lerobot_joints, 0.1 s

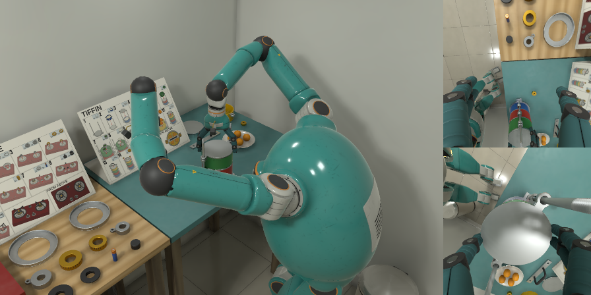R joints 135 60 -92 121 117 -78 67, 368 -80 1034, 1 -1 -100, 95 30 0, 109, tips 0 -65 147, 12 61 147, -12 61 147. L joints 127 71 -74 96 -64 105 32, 463 203 1149, 1 0 -100, 90 -43 1, 126, tips 0 75 146, 12 -74 147, -12 -74 147. Torso joints 438. Base. Camera -191 1120 1945, 34 -75 -57, -91 -41 0
{"right_j1.pos": 135.2, "right_j2.pos": 59.7, "right_j3.pos": -92.2, "right_j4.pos": 120.6, "right_j5.pos": 117.0, "right_j6.pos": -78.3, "right_j7.pos": 66.7, "right_grip.pos": 87, "right_thumb_x.pos": 0.0, "right_thumb_y.pos": -64.9, "right_thumb_z.pos": 146.6, "right_index_x.pos": 11.5, "right_index_y.pos": 61.2, "right_index_z.pos": 147.0, "right_middle_x.pos": -11.5, "right_middle_y.pos": 61.3, "right_middle_z.pos": 147.0, "left_j1.pos": 126.7, "left_j2.pos": 71.1, "left_j3.pos": -74.5, "left_j4.pos": 96.0, "left_j5.pos": -64.4, "left_j6.pos": 105.0, "left_j7.pos": 31.5, "left_grip.pos": 100, "left_thumb_x.pos": 0.0, "left_thumb_y.pos": 75.3, "left_thumb_z.pos": 145.6, "left_index_x.pos": 11.5, "left_index_y.pos": -73.9, "left_index_z.pos": 146.7, "left_middle_x.pos": -11.5, "left_middle_y.pos": -73.6, "left_middle_z.pos": 146.6, "t1.pos": 438.1, "forward.pos": 0.0, "left.pos": 0.0, "turn_left.pos": 0.0}

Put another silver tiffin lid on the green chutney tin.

{"right_j1.pos": 135.2, "right_j2.pos": 59.7, "right_j3.pos": -92.2, "right_j4.pos": 120.8, "right_j5.pos": 117.0, "right_j6.pos": -78.2, "right_j7.pos": 66.7, "right_grip.pos": 75, "right_thumb_x.pos": 0.0, "right_thumb_y.pos": -57.9, "right_thumb_z.pos": 147.6, "right_index_x.pos": 11.5, "right_index_y.pos": 55.2, "right_index_z.pos": 148.0, "right_middle_x.pos": -11.5, "right_middle_y.pos": 55.3, "right_middle_z.pos": 148.0, "left_j1.pos": 126.7, "left_j2.pos": 71.1, "left_j3.pos": -74.5, "left_j4.pos": 96.0, "left_j5.pos": -64.4, "left_j6.pos": 105.0, "left_j7.pos": 31.5, "left_grip.pos": 100, "left_thumb_x.pos": 0.0, "left_thumb_y.pos": 74.6, "left_thumb_z.pos": 145.4, "left_index_x.pos": 11.5, "left_index_y.pos": -73.1, "left_index_z.pos": 146.6, "left_middle_x.pos": -11.5, "left_middle_y.pos": -73.7, "left_middle_z.pos": 146.5, "t1.pos": 438.1, "forward.pos": 0.0, "left.pos": -0.1, "turn_left.pos": 0.0}
